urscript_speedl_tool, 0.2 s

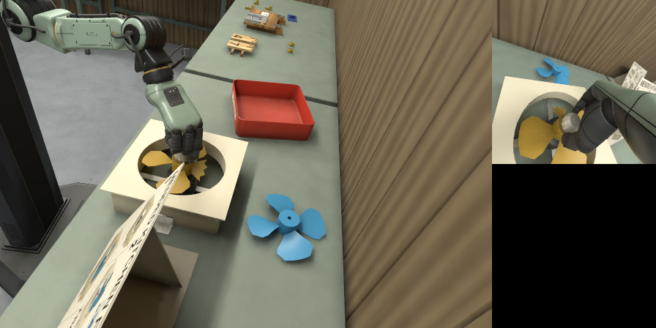R -71 529 611, 0 100 0, 65 0 -76, 28, tips 20 23 149, 20 89 150, 8 52 89, -13 48 80. Camera 657, 10 67 74, 99 -15 0

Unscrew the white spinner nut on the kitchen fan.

speedl(in_tool([0.001, 0.000, 0.001, 0.02, 0.02, 1.16]), a=5)
rq_move(192)
set_thumb([0.000, 0.000, 0.000])
set_index([0.000, 0.000, 0.000])
set_middle([0.000, 0.000, 0.000])
set_ring([0.000, 0.000, 0.000])
